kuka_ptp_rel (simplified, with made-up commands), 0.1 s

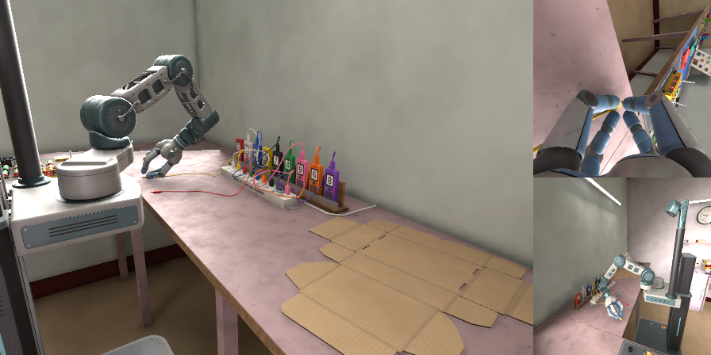R joints -59 41 55 98 -59 52 -51, 307 409 33, -69 32 -65, -12 83 54, 15, tips 0 -18 158, 15 0 156, 0 15 156, -19 0 157. Torso joints 574. Base. Camera -42 -921 416, 54 79 -30, 83 -56 1

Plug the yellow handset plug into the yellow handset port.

PTP_REL {A1 -0.99, A2 2.45, A3 -2.26, A4 2.44, A5 2.09, A6 1.07, A7 -2.78}
GRIP(11.9)
